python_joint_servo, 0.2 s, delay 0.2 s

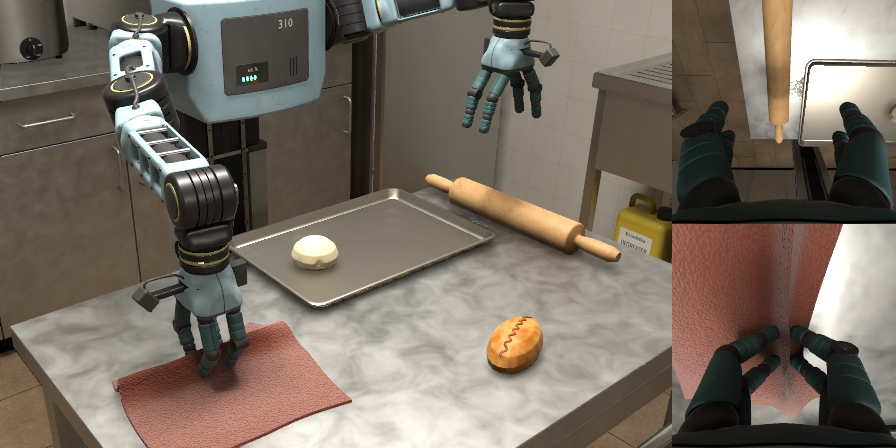R joints 81 31 -73 24 -105 87 -7, 615 -429 19, 1 -1 -100, -100 3 -1, 9, tips 19 -11 131, 19 14 131, -19 14 131, -19 -12 131. L joints 111 34 -98 76 -74 98 -48, 542 187 202, 0 0 -100, 0 -100 0, 112, tips 19 66 131, 19 -66 131, -19 -66 131, -19 66 131. Torso joints 702. Camera 1349 -817 589, -71 57 -43, 62 78 0
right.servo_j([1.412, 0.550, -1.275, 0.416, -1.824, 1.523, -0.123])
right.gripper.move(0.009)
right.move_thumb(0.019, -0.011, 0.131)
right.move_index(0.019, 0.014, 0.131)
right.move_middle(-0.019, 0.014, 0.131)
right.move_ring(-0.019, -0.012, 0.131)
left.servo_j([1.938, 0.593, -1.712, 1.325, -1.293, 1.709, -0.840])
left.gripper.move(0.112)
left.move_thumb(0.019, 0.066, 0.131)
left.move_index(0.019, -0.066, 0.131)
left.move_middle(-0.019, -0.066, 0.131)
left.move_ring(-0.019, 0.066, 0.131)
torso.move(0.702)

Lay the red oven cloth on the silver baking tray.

right.servo_j([1.420, 0.617, -1.269, 0.555, -1.821, 1.555, -0.055])
right.gripper.move(0.000)
right.move_thumb(0.019, -0.008, 0.129)
right.move_index(0.019, 0.008, 0.129)
right.move_middle(-0.019, 0.008, 0.130)
right.move_ring(-0.019, -0.006, 0.129)
left.servo_j([1.939, 0.594, -1.712, 1.327, -1.292, 1.709, -0.839])
